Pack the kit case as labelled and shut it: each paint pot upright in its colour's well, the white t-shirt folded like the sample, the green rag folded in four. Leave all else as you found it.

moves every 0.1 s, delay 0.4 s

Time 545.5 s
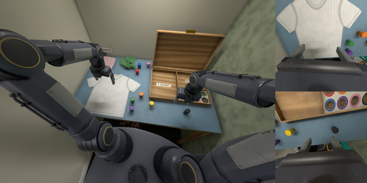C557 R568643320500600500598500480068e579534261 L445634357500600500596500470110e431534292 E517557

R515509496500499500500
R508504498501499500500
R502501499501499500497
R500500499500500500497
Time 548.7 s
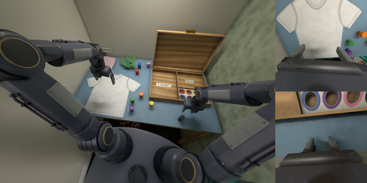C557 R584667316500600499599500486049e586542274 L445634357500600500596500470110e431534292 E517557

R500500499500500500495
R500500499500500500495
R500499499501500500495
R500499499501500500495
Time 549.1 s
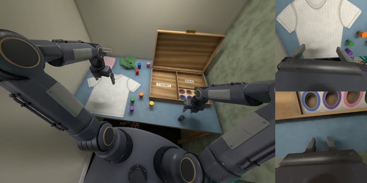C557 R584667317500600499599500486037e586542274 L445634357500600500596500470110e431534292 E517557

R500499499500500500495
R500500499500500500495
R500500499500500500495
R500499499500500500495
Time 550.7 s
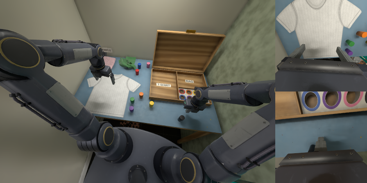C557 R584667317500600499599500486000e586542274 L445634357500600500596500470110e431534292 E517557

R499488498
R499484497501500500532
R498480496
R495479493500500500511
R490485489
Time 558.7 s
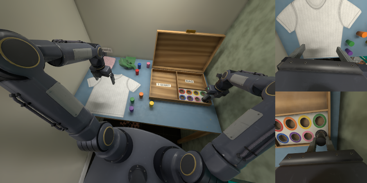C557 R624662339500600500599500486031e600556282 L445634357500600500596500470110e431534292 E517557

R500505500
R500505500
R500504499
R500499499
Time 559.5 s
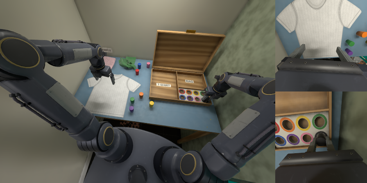C557 R624666339500600500599500486031e601557283 L445634357500600500596500470110e431534292 E517557

hold
R500499499500500500510
R500499499500500500506
hold
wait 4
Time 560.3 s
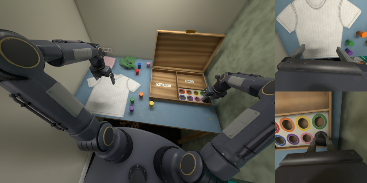C557 R624666339500600500599500486035e600557283 L445634357500600500596500470110e431534292 E517557

hold
R499495499
R499488499
R499478499
R497470499
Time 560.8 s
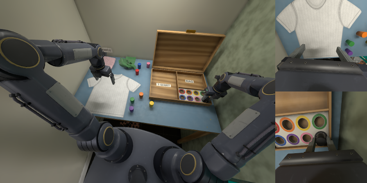C557 R624666339500600500599500486037e600557283 L445634357500600500596500470110e431534292 E517557

R485470499
R472477497499500500503
R461487496
R457495495500500500504
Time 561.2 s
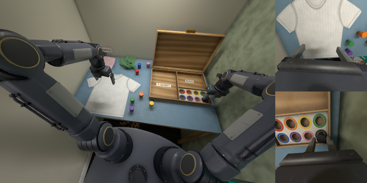C557 R623659339500600500599500486037e599555281 L445634357500600500596500470110e431534292 E517557

R455499495
R456500495
R454500496500500500500
R455499495500500500503
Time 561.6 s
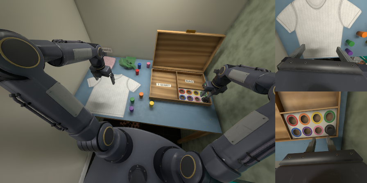C557 R608651338500600500599500486041e592546276 L445634357500600500596500470110e431534292 E517557

R455500495
R455500495
R455500496
R455499496500500500503
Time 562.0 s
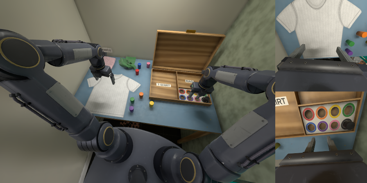C557 R591651336500600500599500486044e587543276 L445634357500600500596500470110e431534292 E517557

R454500495
R455500495
R454500495
R455499495500500500503
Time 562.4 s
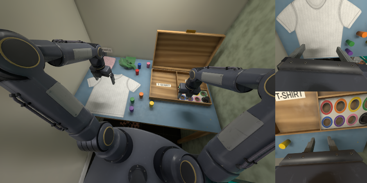C557 R572651335500600500599500486047e580541277 L445634357500600500596500470110e431534292 E517557

R455499495
R456499495
R456500495
R456502495
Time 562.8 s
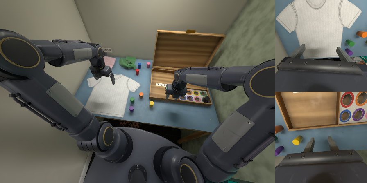C557 R550652333501600500599499486050e569539279 L445634357500600500596500470110e431534292 E517557

R463513496
R474525497500500501503
R486532498
R496531499
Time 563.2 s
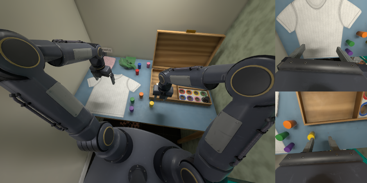C557 R530652331501600500599499486050e558539282 L445634357500600500596500470110e431534292 E517557

R501524499
R501514498
R501506498
R501501499
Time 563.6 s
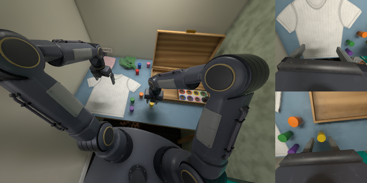C557 R523663330501600499599499486050e552543288 L445634357500600500596500470110e431534292 E517557

hold
hold
hold
hold
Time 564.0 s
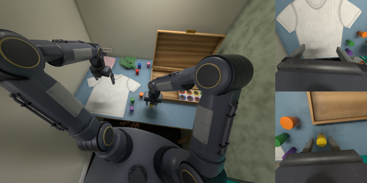C557 R523668330500600499599500486053e550547292 L445634357500600500596500470110e431534292 E517557

R501499500501500500496
R502498500
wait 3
R500499500500500500496
hold
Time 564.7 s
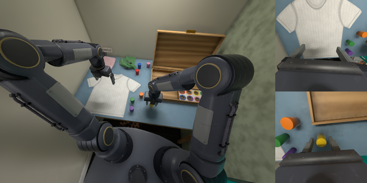C557 R524668331500600500599500486053e550546292 L445634357500600500596500470110e431534292 E517557

R500499499500500500496
hold
R501499499500500500496
hold
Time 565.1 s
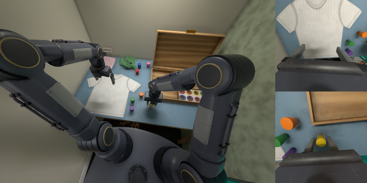C557 R524668331500600500599500486045e550546292 L445634357500600500596500470110e431534292 E517557

R501500499500500500496
hold
R500500499500500500496
R500499499
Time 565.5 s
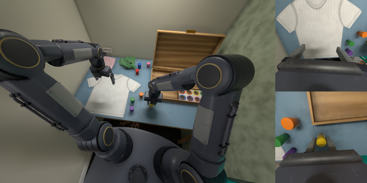C557 R524668331500600500599499486037e550546292 L445634357500600500596500470110e431534292 E517557

R500499499501500500496
hold
hold
hold
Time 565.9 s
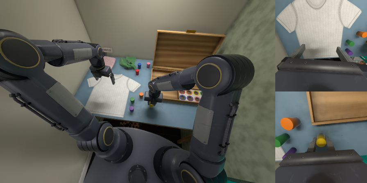C557 R524668331501600500599499486031e550546292 L445634357500600500596500470110e431534292 E517557

hold
hold
R502499499
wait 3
R500495499
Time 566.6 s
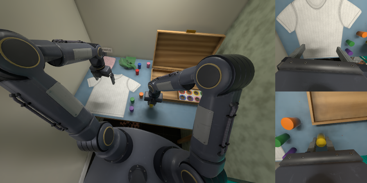C557 R524668331501600500599499486031e550546292 L445634357500600500596500470110e431534292 E517557

R500489499
R500479499
R502471499
R509466501
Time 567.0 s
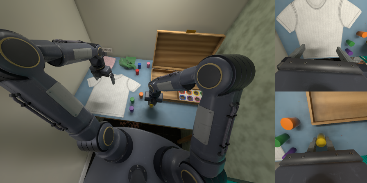C557 R524667331501600500599499486031e550546291 L445634357500600500596500470110e431534292 E517557

R517467503
R529479506
R538492509
R543498511
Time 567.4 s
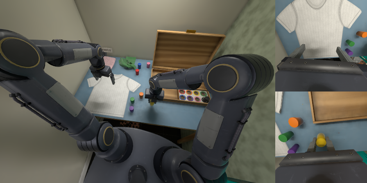C557 R525656331501600501599499486031e554541285 L445634357500600500596500470110e431534292 E517557

R543499511
R543500510500500500500
R544500510
R543500510
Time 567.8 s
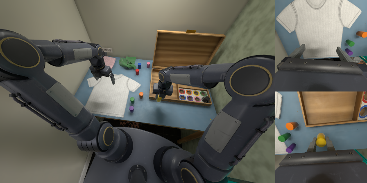C557 R540650335500600500599500486031e564539282 L445634357500600500596500470110e431534292 E517557

R542499511
R543499511
R542499510
R543500510
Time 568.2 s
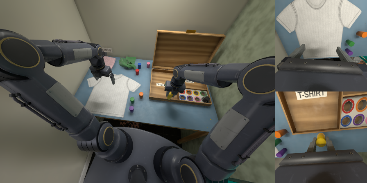C557 R556651339500600500599500486031e570541281 L445634357500600500596500470110e431534292 E517557

R543499511
R543499511500500500500
R543499511
R542500510
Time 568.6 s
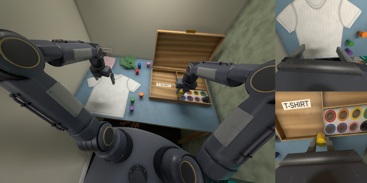C557 R574651344500600500599500486031e578543282 L445634357500600500596500470110e431534292 E517557

R542500510
R541501510
R540503510
R528512507
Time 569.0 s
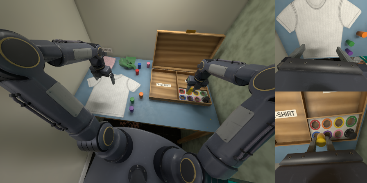C557 R593651349500600500599500486031e585548284 L445634357500600500596500470110e431534292 E517557

R517521504
R506520501
R502513500
R499506499
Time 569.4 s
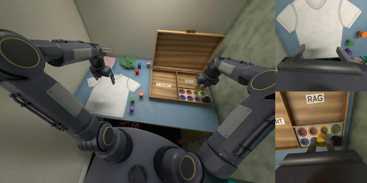C557 R610652354500600500599500486031e591554287 L445634357500600500596500470110e431534292 E517557

hold
hold
hold
hold
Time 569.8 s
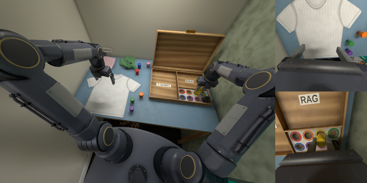C557 R613660354500600500599500486031e594559291 L445634357500600500596500470110e431534292 E517557

hold
hold
R499498499
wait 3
R500501499
R500503499
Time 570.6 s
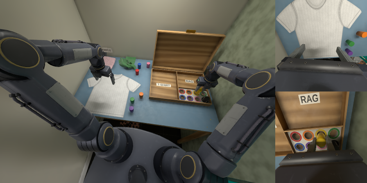C557 R612659354500600500599500486031e594559290 L445634357500600500596500470110e431534292 E517557

R500505499
R500505499
R500505499
R500499499
hold
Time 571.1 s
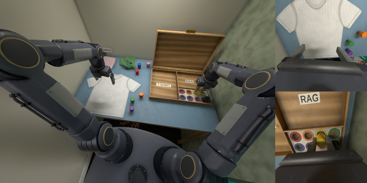C557 R612661354500600500599500486031e594559291 L445634357500600500596500470110e431534292 E517557

hold
hold
hold
hold
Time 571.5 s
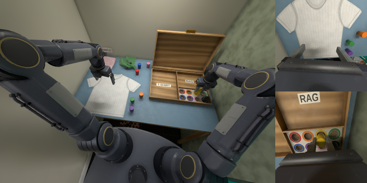C557 R612661354500600500599500486031e594560291 L445634357500600500596500470110e431534292 E517557

hold
R500499501
R500499503
R499500502
R499502500
R499504499
R500505499
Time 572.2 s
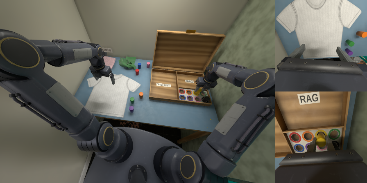C557 R612661355500600500599500486031e594560292 L445634357500600500596500470110e431534292 E517557

R500505499
R500504499
R500504499
R500504499
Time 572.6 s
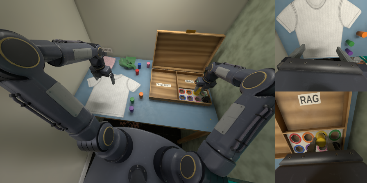C557 R612663355500600500599500486031e594561292 L445634357500600500596500470110e431534292 E517557

R500504499
R500503499
R500502499
R500499499
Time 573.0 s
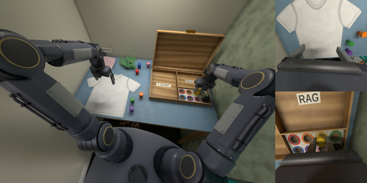C557 R612665355500600500599500486031e594562293 L445634357500600500596500470110e431534292 E517557

hold
hold
hold
hold
hold
